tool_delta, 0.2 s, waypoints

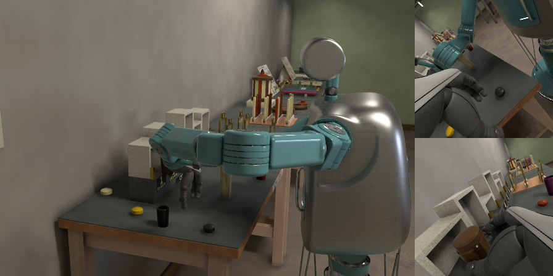R -129 462 1510, -89 36 29, 31 1 95, 44, tips 15 13 124, 21 72 125, 4 72 125. L -43 469 1147, 0 100 1, -40 1 -92, 61, tips 15 -8 124, 21 -85 125, 4 -84 125. Base. Camera 612, 0 25 97, 100 -1 0

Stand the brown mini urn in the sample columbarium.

R503500510500500500485t501517498i500489498m500494498 L500500500500500500499t500500500i500500500m500500500 B500500500
